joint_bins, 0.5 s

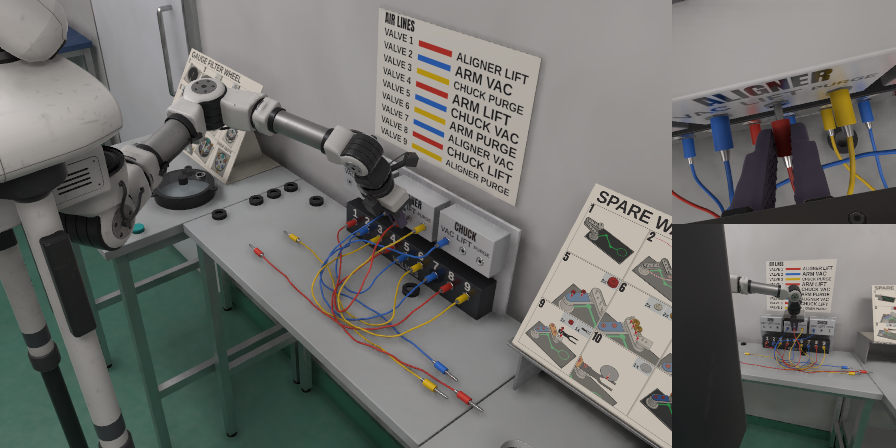R joints -27 102 94 104 108 75 -76, 798 -217 157, 49 -4 -87, -9 -100 0, 13. Torso joints 687. Camera -101 -963 917, 58 60 -55, 72 -69 -1

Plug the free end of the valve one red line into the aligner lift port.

132 126 129 116 127 126 136 1 128
